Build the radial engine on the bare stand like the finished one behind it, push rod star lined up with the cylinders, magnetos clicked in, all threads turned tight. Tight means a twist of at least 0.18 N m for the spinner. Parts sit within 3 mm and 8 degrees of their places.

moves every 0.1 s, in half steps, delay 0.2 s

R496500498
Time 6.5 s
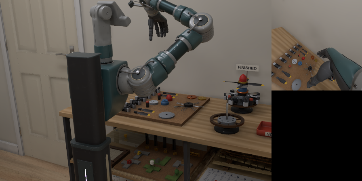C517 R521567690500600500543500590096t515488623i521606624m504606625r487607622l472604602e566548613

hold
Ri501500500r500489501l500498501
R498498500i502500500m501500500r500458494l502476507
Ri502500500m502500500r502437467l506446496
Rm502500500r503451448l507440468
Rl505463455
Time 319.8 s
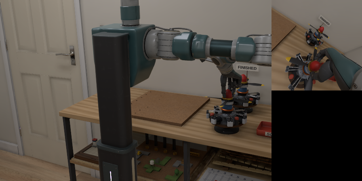C517 R599627630497600500560502580044t514517624i524577626m506576625r490540565l479539558e606559532

R498498502504462500500
hold
hold
hold
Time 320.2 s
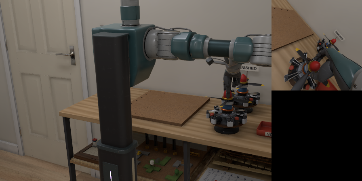C517 R600626631497600500519500598044t514517624i524576625m506576625r490540566l479539559e603558527

R496500498500502498500t501504500i500496500m500495500
R496500498500504498500t501505500
R496498500500506498500i500496500m500495500
R496498500500506500500t500504500i500496500m500495500
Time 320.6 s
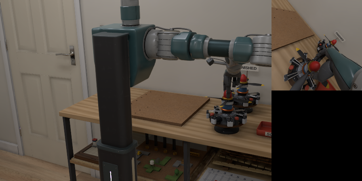C517 R600626631498600501518499598040t515519624i524574625m506573625r490540566l479539559e603558527

R496498500500506500500t500499500i500496500m500495500
R496500500500508500500i500496500m500498500
R496500500500516500500t500501500i500501500
R496500500498522500500t501513498i499496499m500495498r500500499l500500499
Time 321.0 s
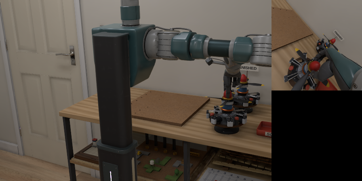C517 R600626631498600501523499597034t515520624i524569625m506569626r490540566l479539559e603558527

R498498500498532500500t502524495i499491498m500490496r500500497l500500497
R498498500500538500500t504529491i499487496m499486494l501500497
R498498500500542498500r500500497
R500498500500542498500t507529491i498487496m499484494r500500497l501501498
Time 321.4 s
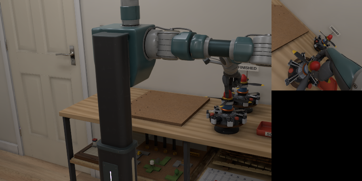C517 R599626631497600501540501592031t513522624i524568625m507569625r490540564l478539557e604558528

R500498500500534500500l500501498
R500498498500522500500r500500497l500500498
R500498498498516500500t508529491i498488497l500500498
R500498498498516500500r500501497l500501498
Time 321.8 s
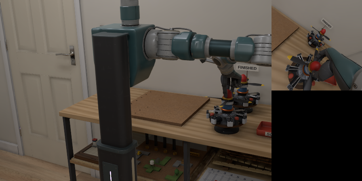C517 R599627631498600501561500579030t512523624i524566625m507569625r490540560l479540554e606559532

R500498498500516500500
R500498498500518500500
R500498498498526500500t510529491r499501499l500501499
R500498498498534500500
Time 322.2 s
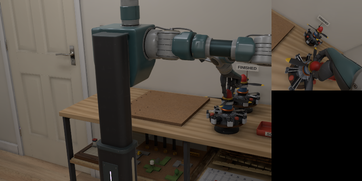C517 R599626631498600501569501572030t512523624i524566625m507569625r490541557l479541552e607559534

R500498498500532498500e512498527
R498498498500524498500r500501499
R498498498498518500500
R500498498498516500500
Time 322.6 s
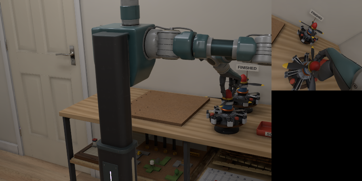C517 R600627631498600501581501559030t513523624i524566625m507568625r490542557l478542551e609560539

R500498498500514500500t510530490
R498498498500516500500
R498498498500516500500
R498498498498516500500
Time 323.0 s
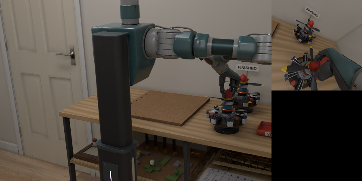C517 R600627631498600501587501550030t513523624i525566625m507568625r490543556l478542551e610560542

R498498498498516500500
R498498498500516500500e507494515
R496498500500496500500
hold
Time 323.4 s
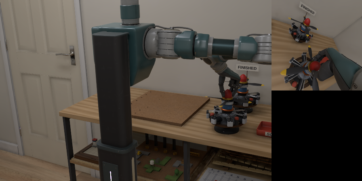C517 R600627631498600501592502539030t514523624i525566625m507568625r490543556l478542551e611561545

Rt511530490i497487496m498484494
hold
hold
R498498498t506520495i499491498m500489497
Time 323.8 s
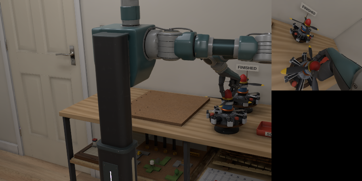C517 R600627631498600501590501543030t515523624i524567625m507568625r490543556l478542551e611560545

R498496498t501505499i500498499m500498499
Rt499499500i500501500m500501500
R496494498t500499500i500501500m500501500
Rt500499500i500502500m500502500
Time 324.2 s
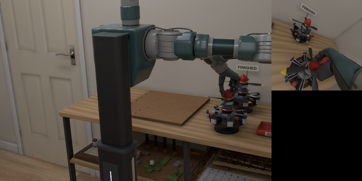C517 R600626631498600501590502543032t516522624i524568625m506569626r490543556l478542551e611560545

R496492500t500498500i500502500m500502500
R496488500t500494500i500507500m500506500r500499502l500499501
R496478500t500490500i500512500m500511500r500499504l500500503
R498464500t500488500i500515500m500514499l500499504
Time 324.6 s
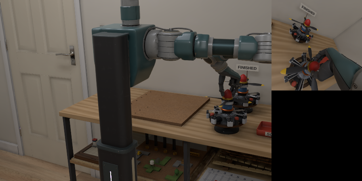C517 R600625631498600501591502542037t515519624i524571625m506572626r490543556l478542551e611560545

R498450502r500499506
R498442500t500496500r500499505l501498504
R496440500r500499505
R496448500r500500502l501499503
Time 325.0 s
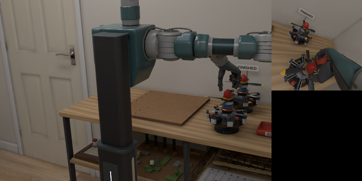C517 R600617631498600501591501542064t515507625i524586625m506586625r490541562l478541555e611558544

R496460500r500500501l500500502
R498478500
R498492500
hold
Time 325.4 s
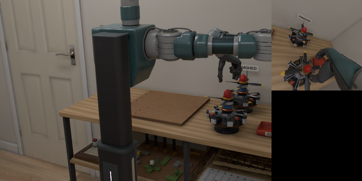C517 R600609631498600501591501542065t515507625i524587625m506587625r490540566l479539559e610557543

hold
hold
hold
hold
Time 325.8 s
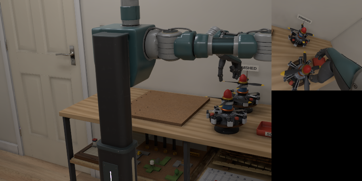C517 R600608631498600501591501542065t515507625i524587625m506587625r490540566l478539559e610557543

hold
hold
hold
hold
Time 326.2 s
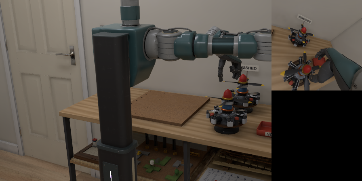C517 R600608631498600501591501542065t515507625i524587625m506587625r490540566l478539559e610557543

done
